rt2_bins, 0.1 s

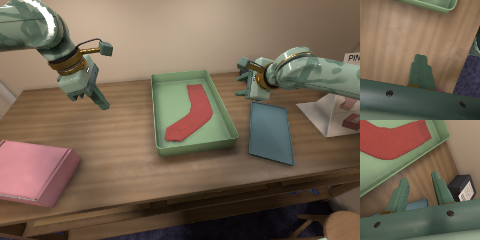R 576 -305 976, 70 10 -71, 71 -29 65, 40. L 535 130 1005, 0 -22 -98, -100 3 0, 0. Base. Head -11 48. Camera 164 -15 1320, 65 -13 -75, -19 -98 0

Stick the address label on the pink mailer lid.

0 137 109 126 121 122 129 162 128 128 128 128 128 128 255 128 128 128 128 128
